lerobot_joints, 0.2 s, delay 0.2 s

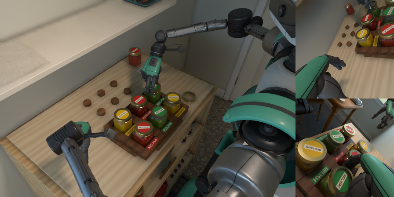R joints 90 38 -102 75 128 -64 -82, 510 -109 127, 0 1 -100, -26 97 1, 67, tips 15 8 125, 24 89 126, 6 89 125, -10 43 56, -22 42 51. L joints 89 86 -92 107 106 -49 -33, 464 338 189, 1 0 -100, -71 71 0, 90, tips 15 6 124, 23 -99 125, 6 -99 126, -10 -40 66, -22 -39 60. Torso joints 275. Base. Camera 76 574 812, 41 -60 -69, -81 -59 4
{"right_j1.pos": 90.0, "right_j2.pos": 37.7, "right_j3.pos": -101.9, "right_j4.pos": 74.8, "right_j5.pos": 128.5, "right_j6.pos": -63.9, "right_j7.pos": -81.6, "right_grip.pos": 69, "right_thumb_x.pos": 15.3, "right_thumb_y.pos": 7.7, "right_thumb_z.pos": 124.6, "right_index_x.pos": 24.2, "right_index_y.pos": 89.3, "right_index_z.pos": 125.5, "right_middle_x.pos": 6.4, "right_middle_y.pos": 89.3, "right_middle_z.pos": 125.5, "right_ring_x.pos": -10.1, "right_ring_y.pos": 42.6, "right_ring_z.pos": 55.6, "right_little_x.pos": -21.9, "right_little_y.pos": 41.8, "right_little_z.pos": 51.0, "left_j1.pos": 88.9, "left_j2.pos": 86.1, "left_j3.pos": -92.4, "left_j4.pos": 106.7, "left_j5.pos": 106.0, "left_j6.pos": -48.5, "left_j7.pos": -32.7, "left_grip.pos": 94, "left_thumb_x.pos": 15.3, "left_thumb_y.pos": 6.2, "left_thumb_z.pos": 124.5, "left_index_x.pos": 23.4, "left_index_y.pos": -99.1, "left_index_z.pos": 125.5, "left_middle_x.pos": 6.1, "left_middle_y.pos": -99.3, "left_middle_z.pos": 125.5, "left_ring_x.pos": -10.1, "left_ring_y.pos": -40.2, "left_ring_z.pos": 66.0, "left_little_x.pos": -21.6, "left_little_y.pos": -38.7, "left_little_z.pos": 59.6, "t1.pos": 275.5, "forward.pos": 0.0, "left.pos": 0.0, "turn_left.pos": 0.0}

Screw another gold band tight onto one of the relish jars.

{"right_j1.pos": 95.3, "right_j2.pos": 45.7, "right_j3.pos": -109.5, "right_j4.pos": 90.0, "right_j5.pos": 119.7, "right_j6.pos": -42.3, "right_j7.pos": -49.8, "right_grip.pos": 53, "right_thumb_x.pos": 16.3, "right_thumb_y.pos": 32.7, "right_thumb_z.pos": 121.6, "right_index_x.pos": 22.6, "right_index_y.pos": 76.1, "right_index_z.pos": 125.4, "right_middle_x.pos": 6.6, "right_middle_y.pos": 76.0, "right_middle_z.pos": 124.1, "right_ring_x.pos": -10.7, "right_ring_y.pos": 42.1, "right_ring_z.pos": 55.9, "right_little_x.pos": -21.4, "right_little_y.pos": 41.4, "right_little_z.pos": 51.6, "left_j1.pos": 88.9, "left_j2.pos": 86.0, "left_j3.pos": -92.4, "left_j4.pos": 106.6, "left_j5.pos": 106.0, "left_j6.pos": -48.6, "left_j7.pos": -32.6, "left_grip.pos": 95, "left_thumb_x.pos": 15.8, "left_thumb_y.pos": 6.0, "left_thumb_z.pos": 124.5, "left_index_x.pos": 23.5, "left_index_y.pos": -99.2, "left_index_z.pos": 125.4, "left_middle_x.pos": 6.2, "left_middle_y.pos": -99.5, "left_middle_z.pos": 125.5, "left_ring_x.pos": -10.1, "left_ring_y.pos": -40.0, "left_ring_z.pos": 65.3, "left_little_x.pos": -21.3, "left_little_y.pos": -38.6, "left_little_z.pos": 59.7, "t1.pos": 274.8, "forward.pos": 0.0, "left.pos": 0.0, "turn_left.pos": 0.0}
